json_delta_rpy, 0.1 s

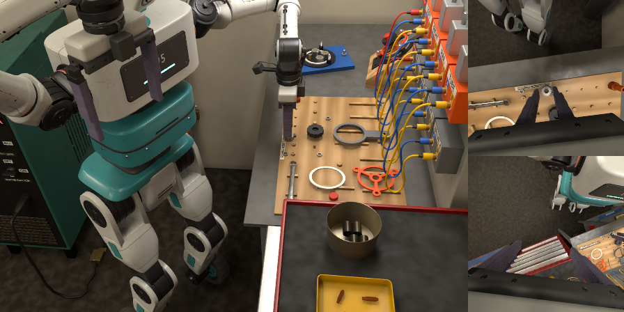R 330 -230 450, 0 0 -100, 0 100 0, 128. L 301 306 50, 0 0 -100, -53 85 0, 35. Base. Camera 944 -629 954, -51 55 -66, 77 63 -7

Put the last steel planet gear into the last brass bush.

{"left": {"position": {"x": 0.2, "y": -0.1, "z": -5.0}}}
